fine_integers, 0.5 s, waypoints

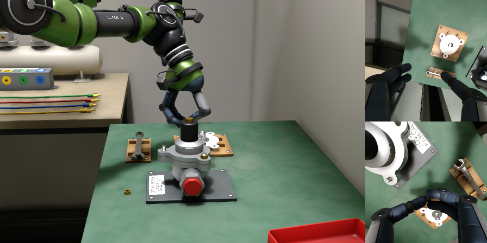R 436 20 97, 0 0 -100, -79 61 0, 0, tips 0 -8 128, 12 7 131, -12 9 131. L 417 224 201, 0 0 -100, 17 -98 0, 58, tips 0 38 145, 12 -37 146, -12 -37 146. Base. Camera 366 -1021 457, 6 95 -32, 100 -6 0
43621,1980,9700,-13908,28159,-46,0,0,-775,12770,1151,730,13081,-1152,864,13098,41662,22436,20118,-31281,-2732,-36,5765,0,3794,14515,1151,-3702,14648,-1152,-3660,14636,0,0,0

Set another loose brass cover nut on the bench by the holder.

43390,2654,1174,-13907,28166,39,0,0,26,12262,1151,-59,12589,-1152,64,12587,41681,22416,20115,-31281,-2733,-36,5779,0,3773,14488,1152,-3740,14652,-1151,-3698,14640,-9,14,2
